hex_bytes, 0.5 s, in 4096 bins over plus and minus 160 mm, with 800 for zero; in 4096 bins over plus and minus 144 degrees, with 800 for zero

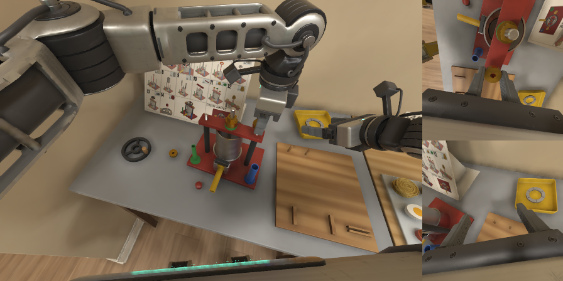R 306 351 310, -22 66 72, 95 0 30, 89. L 120 308 276, 0 100 1, 30 0 95, 29. Base. Head -4 54. Camera 528, 0 81 59, 100 0 0

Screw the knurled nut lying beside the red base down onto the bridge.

8008008008008008002FC7FD8008AD800800800FFF800800800800800
